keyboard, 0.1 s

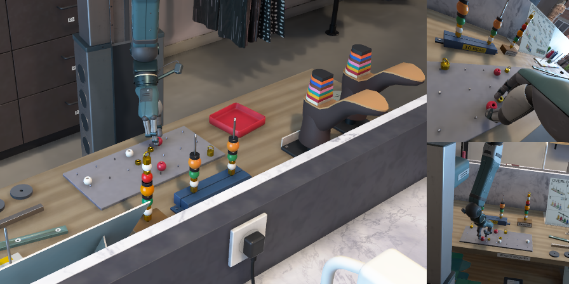R -109 1021 1608, 20 98 -3, -12 0 -99, 15, tips 15 26 125, 15 69 125, 6 44 75. Base. Camera 1048, 2 54 84, 100 -4 0

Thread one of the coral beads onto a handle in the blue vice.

> f2 x6 thumb 0 2 0 index 0 -2 0
